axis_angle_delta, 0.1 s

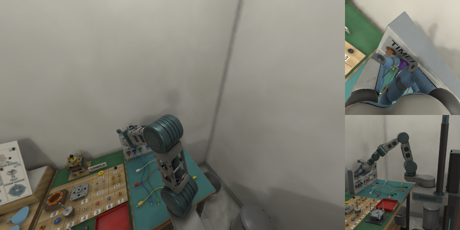R 693 128 188, 71 1 -71, 2 -100 0, 21, tips 0 -22 157, -23 0 94, 0 18 157, 17 0 122. Base. Camera 22 126 762, 79 -35 -51, -41 -91 0

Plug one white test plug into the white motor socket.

position: -1.0 -0.6 1.6; rotation: -0.02 0.64 -0.77 2.7; gripper: 2.1; thumb: 0.0 0.0 0.1; index: -0.1 0.0 0.5; middle: 0.0 0.1 0.0; ring: 0.7 0.0 -1.4
base: 0.0 0.0 0.0
